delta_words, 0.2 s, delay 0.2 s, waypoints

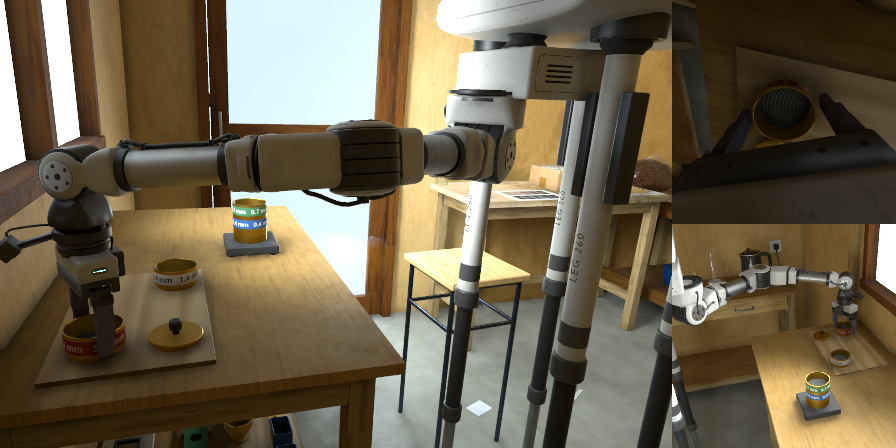R -326 334 607, 0 100 -1, -68 0 73, 94. Base. Camera 370, 1 27 96, 100 -3 0

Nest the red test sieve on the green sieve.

R down 1 tipaway 0 close 28 B500500500
